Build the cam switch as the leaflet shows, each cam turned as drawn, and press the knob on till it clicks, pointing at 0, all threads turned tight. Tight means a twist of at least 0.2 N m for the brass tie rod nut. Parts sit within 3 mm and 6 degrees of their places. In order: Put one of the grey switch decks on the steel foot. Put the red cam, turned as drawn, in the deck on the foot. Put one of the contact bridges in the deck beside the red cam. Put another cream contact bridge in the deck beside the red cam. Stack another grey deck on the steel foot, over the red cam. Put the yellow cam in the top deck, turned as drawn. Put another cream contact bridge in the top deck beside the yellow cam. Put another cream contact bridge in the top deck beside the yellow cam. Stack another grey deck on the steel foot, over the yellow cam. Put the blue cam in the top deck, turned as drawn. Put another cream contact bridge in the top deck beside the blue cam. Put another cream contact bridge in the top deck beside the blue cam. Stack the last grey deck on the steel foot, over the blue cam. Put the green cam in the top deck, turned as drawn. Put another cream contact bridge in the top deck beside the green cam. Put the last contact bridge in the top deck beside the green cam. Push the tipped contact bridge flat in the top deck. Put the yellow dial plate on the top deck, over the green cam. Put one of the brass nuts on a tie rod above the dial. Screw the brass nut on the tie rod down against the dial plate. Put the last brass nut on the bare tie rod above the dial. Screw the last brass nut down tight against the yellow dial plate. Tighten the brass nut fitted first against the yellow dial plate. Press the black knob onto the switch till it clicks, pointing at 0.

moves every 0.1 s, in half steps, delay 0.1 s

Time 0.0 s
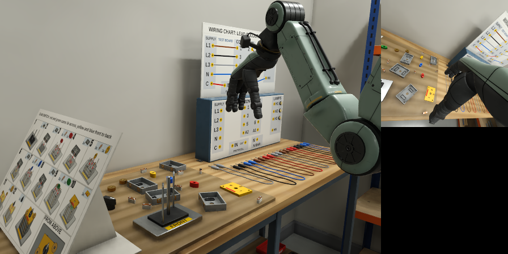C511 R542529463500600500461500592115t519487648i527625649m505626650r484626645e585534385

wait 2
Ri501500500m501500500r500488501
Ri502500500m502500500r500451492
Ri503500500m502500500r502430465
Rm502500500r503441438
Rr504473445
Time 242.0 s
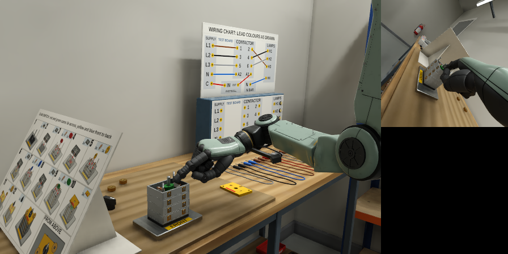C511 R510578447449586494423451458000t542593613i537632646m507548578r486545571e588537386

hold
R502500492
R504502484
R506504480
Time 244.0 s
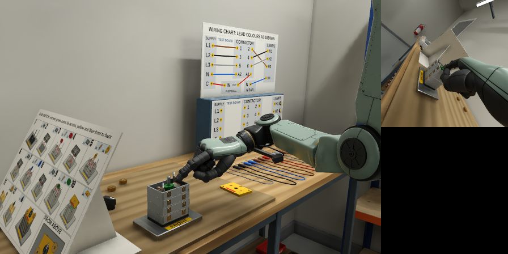C511 R511578447449586494423451458000t542593613i537631645m507548578r486545571e588537386

R501504507
hold
hold
hold
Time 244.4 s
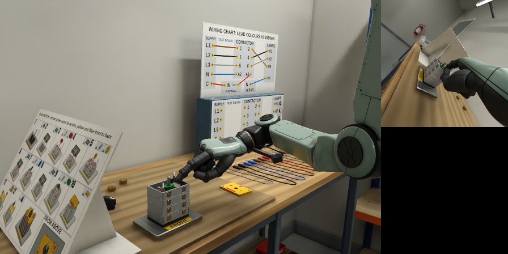C511 R511578448449586494423451458000t542593613i537631645m507548578r486545571e588537387

R500502500
R500504500
R498504499
hold
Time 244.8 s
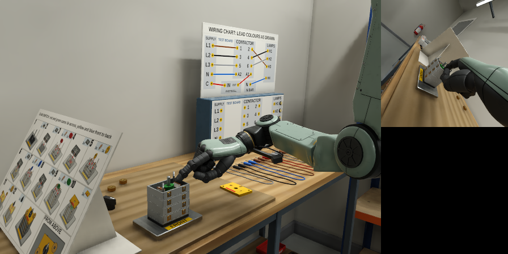C511 R511579448448585494423451458000t542593613i537632645m507548578r486545571e588537387

R498502499
R498502499i500499501
R497500496
hold
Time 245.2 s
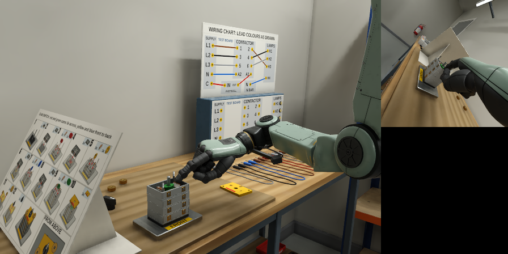C511 R511579448448585494423451459000t542593613i537632645m507548578r486545571e588537387

R497500496
R495500497
R495500497
R498500499502500501500
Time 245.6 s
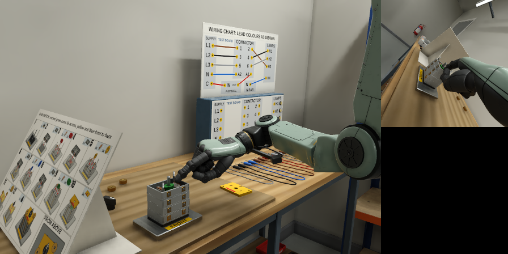C511 R510579447448585494423451459000t542593613i537632645m507548578r486545571e588537387

hold
hold
hold
Ri500501500
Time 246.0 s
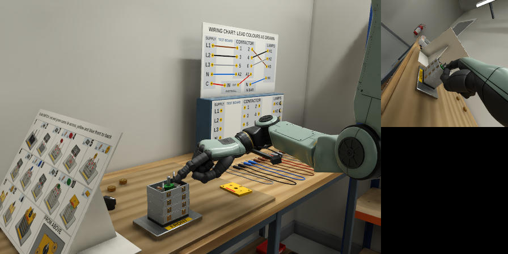C511 R510579447448585495424451458000t542593613i537631645m507548578r486545571e588537387

R498492499
R498476499
R490460497501506498500
R477452493503512499500
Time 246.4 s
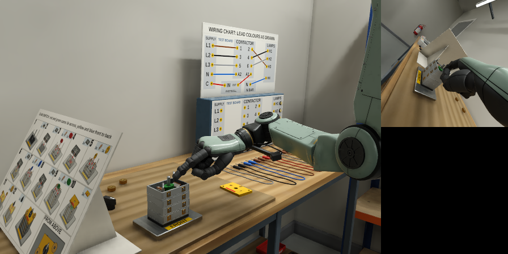C511 R510575447448585495423451459000t542593613i537632645m507548578r486545571e588537386

R462454487505520498500
R447460484508528497500
R440466481508532497500
R442466482508534497500
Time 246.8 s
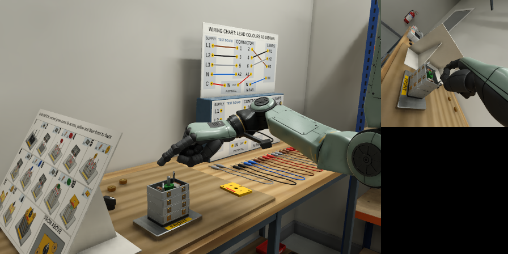C511 R500566445451587508416455471000t542593613i537632645m507548578r486545571e590537379

R449462485506536496500
R461456489502536496500
R478448491499536497500
R493438496495536497500
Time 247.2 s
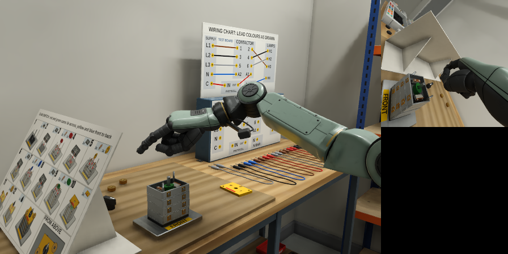C511 R491557443459588522409459493000t542593613i537632645m507548578r486545571e595537373

R513432500490534497500
R532432503487532500500
R538442499484532501500
R533458492483532498500
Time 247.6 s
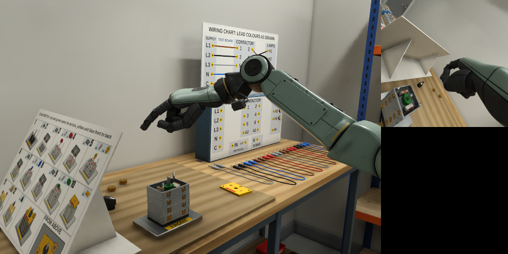C511 R495543443466591524410461520000t542593613i537632645m507548578r486545571e597537371

R525476486484534496500
R516488481487534495500
R512496477487534495500
R508502475487534495500
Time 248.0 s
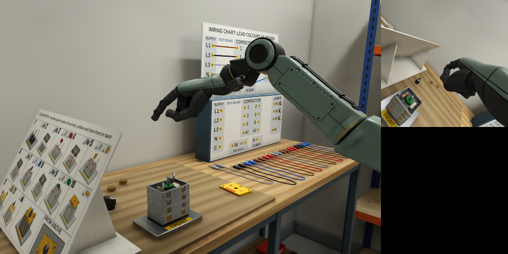C511 R501538439474594521418467546000t542593613i537632645m507548578r486545571e600537370

R505506473488534496500
R503510472487534498500
R501512471487534498500
R501514471487534498500
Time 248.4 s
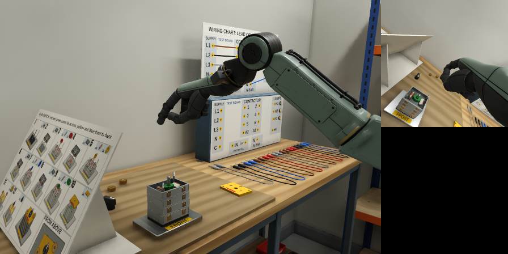C511 R502540432482597517435475571000t542593613i537632645m507548578r486545571e602537372

R499518470487534498500
R498520470485534499500
R496522469485532499500
R497524467487532500500
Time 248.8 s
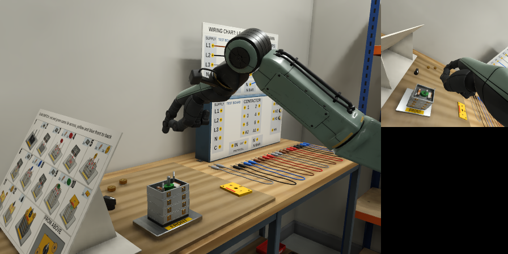C511 R502543426485598512453482586000t542593613i537632645m507548578r486545571e600537374

R497524467488534501500
R497526467487534500500
R498534465486534502500
R495540466487534504500
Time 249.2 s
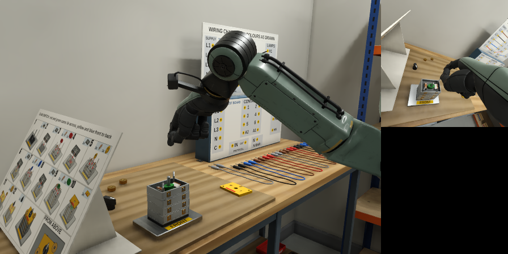C511 R502549419487599506477491597000t542593613i537632645m507548578r486545571e596537376

R496552469487530503500
R498564472489526503500
R499564479492520503500
R501552489495510502500
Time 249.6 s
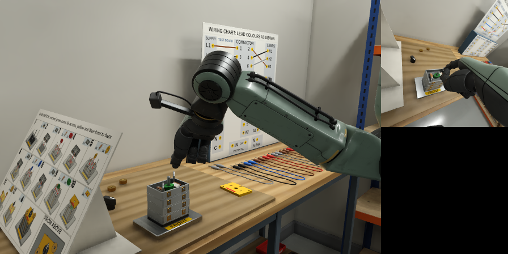C511 R501562412485599502499498600000t542593613i537632645m507548578r486545571e594537377

R499540497497504501500
R500530500
R500522500
R502514501
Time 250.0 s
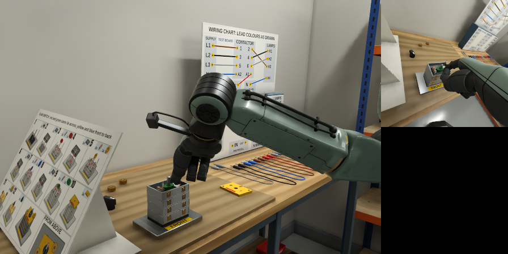C511 R501570411484599501502500600000t542593613i537632645m507548578r486545571e596537377

R500506500
R500502500
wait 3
R497500501
R497502501
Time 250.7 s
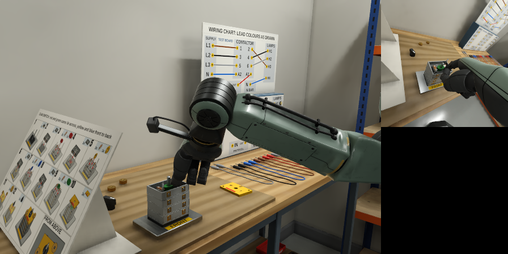C511 R501572411484599500502500600000t542593613i537632645m507548578r486545571e597537376

hold
R500504500i500501499
hold
R500504500i500500499
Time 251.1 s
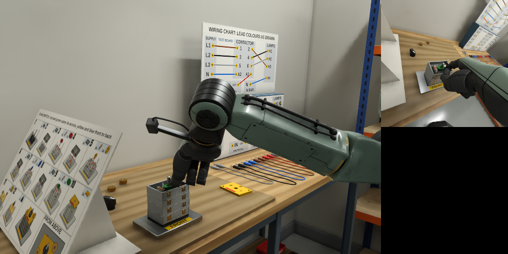C511 R501572411484599501502500600000t542593613i537632645m507548578r486545571e597537376

Ri500499500
R500504500
Ri500498501
hold
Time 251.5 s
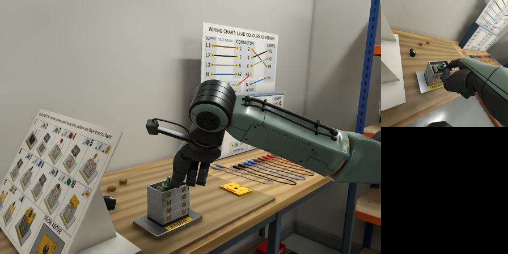C511 R501572411484599501502499600000t542593613i537633644m507548578r486545571e597537376

hold
hold
R502502501i500497501
R501502503
R501502503
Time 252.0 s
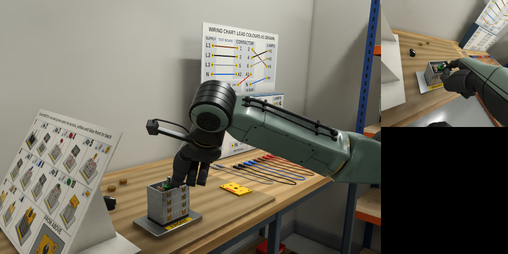C511 R501572411484599501502499600000t542593613i537632645m507548578r486545571e597537376

R501500503i500501500
Ri500501500
Ri500502500
hold
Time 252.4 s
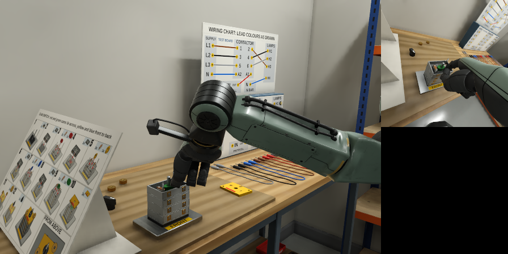C511 R501573411484599501502500600000t542593613i537630646m507548578r486545571e597537376

Ri500502499
hold
R502502501i500503499
Ri501503499
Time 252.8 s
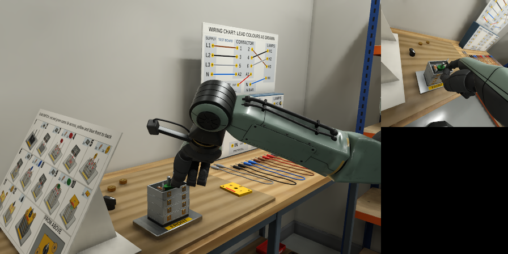C511 R501573411484599501502500600000t542593613i537630646m507548578r486545571e597537376

hold
hold
Ri500503498
R499502502
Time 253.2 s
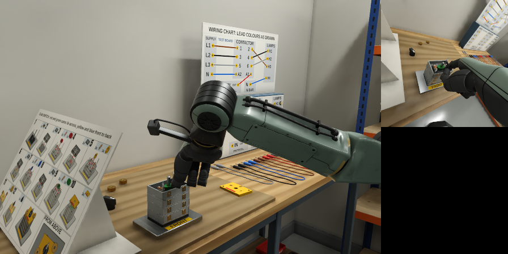C511 R501573411484599501502500600000t542593613i537631646m507548578r486545571e597537376

hold
hold
Ri500502499
Ri500502500
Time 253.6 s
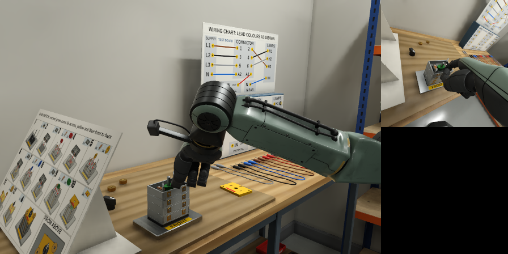C511 R501573411484599501502500600000t542593613i537631645m507548578r486545571e597537376

Ri500503499
hold
R502502501i501504499
Ri501503499
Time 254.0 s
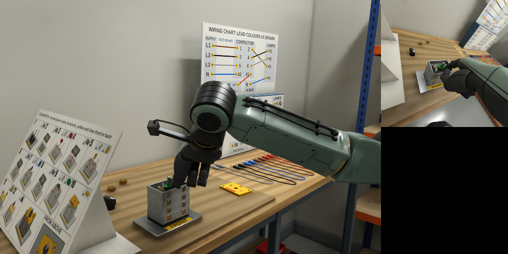C511 R501573411484599501502500600000t542593613i537631645m507548578r486545571e597537376

hold
R499500502i500504499
hold
hold
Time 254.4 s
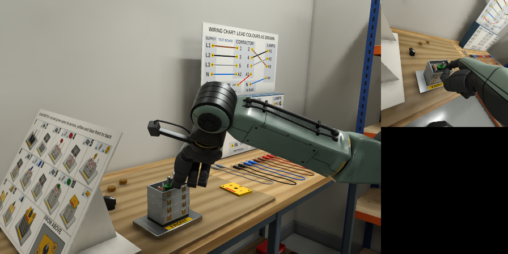C511 R501573411484599500502500600000t542593613i537631645m507548578r486545571e597537376

R499500502
R497498501i501505498
Ri501506497
R498498499
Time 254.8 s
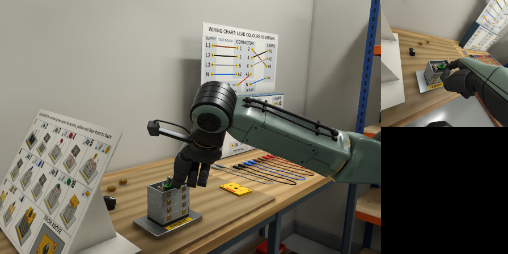C511 R501573411484599501502500600000t542593613i537631646m507548578r486545571e597537376

R499494497
R500490500i501504498
R500488500
R500486500i500497501
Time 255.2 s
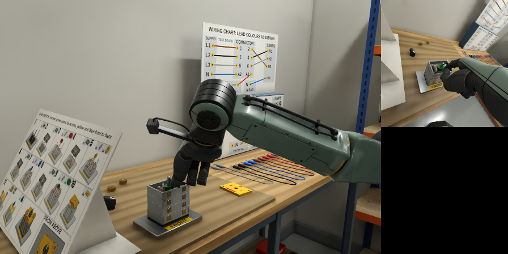C511 R501572411484599501502500600000t542593613i537636643m507548578r486545571e597537376

R500490500i500496502
R500496500
hold
hold
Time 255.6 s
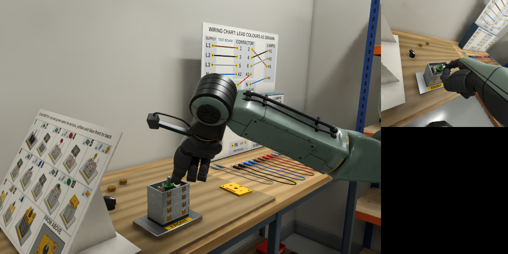C511 R501570411484599500502500600000t542593613i537633645m507548578r486545571e596537376

R499506502
R501510503
R501510503
R499508502
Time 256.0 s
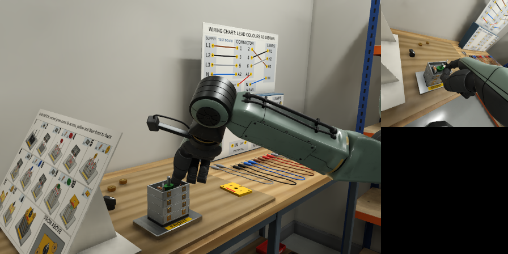C511 R501571411484599500502500600000t542593613i537632645m507548578r486545571e597537376

R500506500
hold
R500504500i499499500
hold
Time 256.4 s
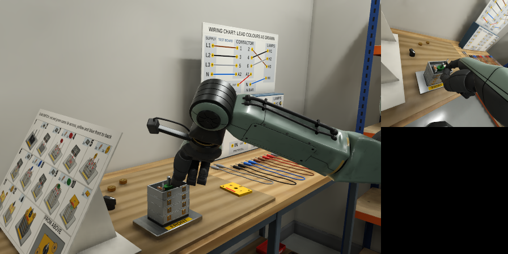C511 R501572411484599501502500600000t542593613i538633645m507548578r486545571e597537376

R502504501
hold
hold
hold
R502502501
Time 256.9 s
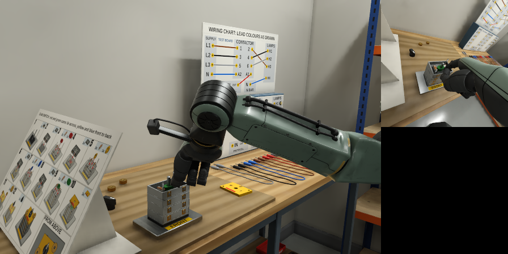C511 R501572412484599501502499600000t542593613i538632645m507548578r486545571e597537376

R504502502i499498501
hold
Ri498499501
hold
hold
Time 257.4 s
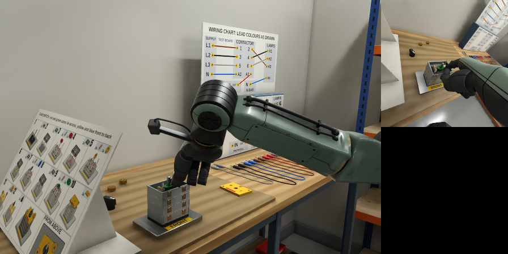C511 R501572412484599501502499600000t542593613i538631645m507548578r486545571e598537376

R500500500
R500498500
R499498497i498500500
hold
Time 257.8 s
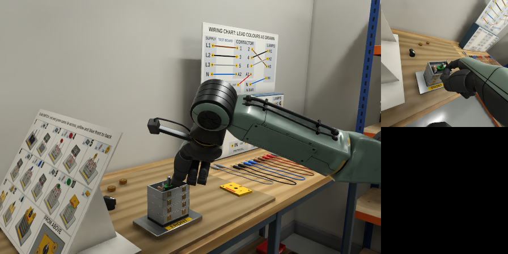C511 R501572412484599501502499600000t542593613i537631646m507548578r486545571e597537376

R498500499
R498502499i501501499
R500504500
hold
